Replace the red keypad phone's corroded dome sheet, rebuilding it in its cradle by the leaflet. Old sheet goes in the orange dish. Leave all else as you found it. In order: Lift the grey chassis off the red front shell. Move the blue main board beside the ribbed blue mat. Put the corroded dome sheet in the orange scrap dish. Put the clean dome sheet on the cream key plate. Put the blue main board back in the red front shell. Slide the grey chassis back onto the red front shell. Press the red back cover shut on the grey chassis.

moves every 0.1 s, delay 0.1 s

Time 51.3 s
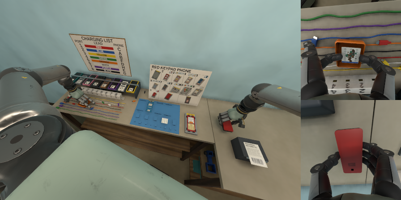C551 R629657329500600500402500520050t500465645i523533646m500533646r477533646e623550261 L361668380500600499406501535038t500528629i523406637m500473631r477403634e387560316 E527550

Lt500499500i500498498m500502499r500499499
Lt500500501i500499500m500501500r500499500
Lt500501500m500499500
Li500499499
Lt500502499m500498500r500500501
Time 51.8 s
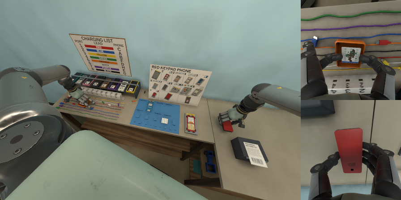C551 R629657329500600500402500520050t500465645i523533646m500533646r477533646e623550261 L361668380500600499406501535038t500529629i523407637m500473631r477404634e387560316 E527550

Lt500503500i500495497m500497500r500497498
Li500493495r500496497
Li500494495r500496497
Lt500501500i500496496r500497497
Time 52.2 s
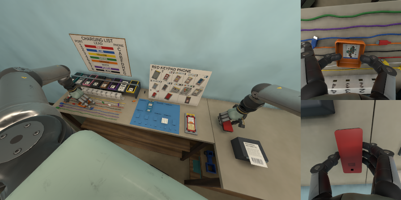C551 R629657329500600500402500520050t500465645i523533646m500533646r477533646e623550261 L361668380500600499406501535043t500531629i523402633m500470631r477400632e387560316 E527550

Li500497497
Rt500532490i500482496 L501495497
L501489497r500499499
L501484497i500499499
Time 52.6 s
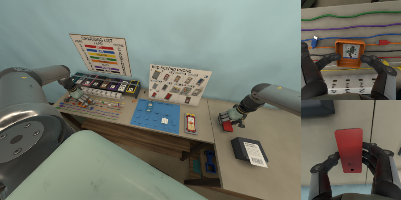C551 R629657329500600500402500520050t500465645i523533646m500533646r477533646e623550261 L361667380500600499406500535044t500532629i523398630m500470631r477398630e386559316 E527550

L502484497
L502488497
hold
hold
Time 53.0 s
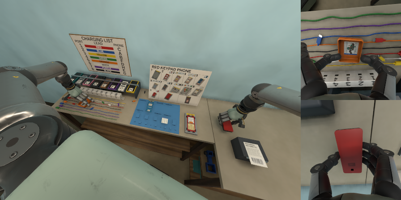C551 R629657329500600500402500520050t500465645i523533646m500533646r477533646e623550261 L361662380500600500406500535044t500532629i523398629m500470631r477398629e385557314 E527550

hold
hold
hold
L502497497
hold
